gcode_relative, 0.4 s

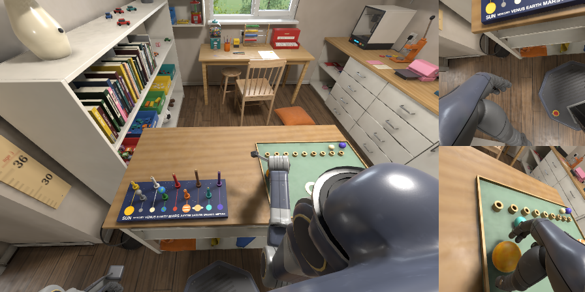R 381 -466 45, 0 0 -100, 49 -87 0, 72, tips 15 3 125, 24 90 125, 6 90 125, -10 40 66, -21 39 59. L 187 214 136, -52 -9 -85, -84 -14 53, 96, tips 15 12 123, 21 -106 124, 4 -106 125, -13 -107 122, -28 -104 102. Base. Head -26 48. Camera 102 -36 729, 60 -30 -74, -45 -90 0

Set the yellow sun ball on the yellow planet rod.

T1 G91 G1 X-0.1 Y-0.3 Z-3.4 A0.0 B0.0 C0.0 S66.1
T1 M100 (thumb) -0.1 4.5 0.3
T1 M100 (index) 0.0 -4.7 0.0
T1 M100 (middle) 0.0 -4.7 0.0
